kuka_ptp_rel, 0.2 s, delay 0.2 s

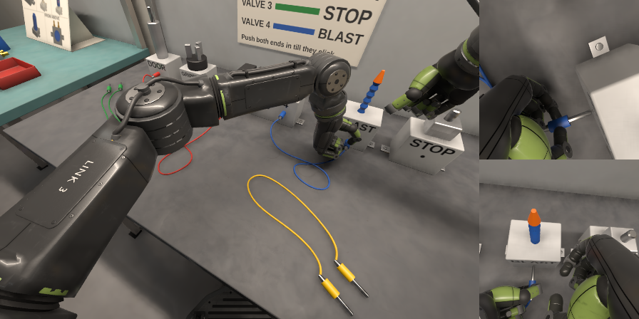R joints 100 69 -67 114 87 -104 104, 431 -300 152, 5 47 -88, 59 -73 -35, 13, tips 17 27 106, 17 67 108, 6 43 74, -10 40 66, -21 39 59. L joints 94 -14 -87 60 101 -70 148, 443 -278 40, -17 -86 -48, -17 -45 87, 1, tips 18 -36 105, 19 -59 108, 6 -45 63, -10 -43 56, -22 -42 51. Torso joints 307. Base. Head 0 49. Camera 100 -3 392, 65 0 -76, 0 -100 0

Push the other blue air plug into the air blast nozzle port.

R: GRIP(13.1)
L: PTP_REL {A1 -0.09, A2 -0.34, A3 0.11, A4 -0.97, A5 0.06, A6 -0.18, A7 -0.65}
L: GRIP(0.0)
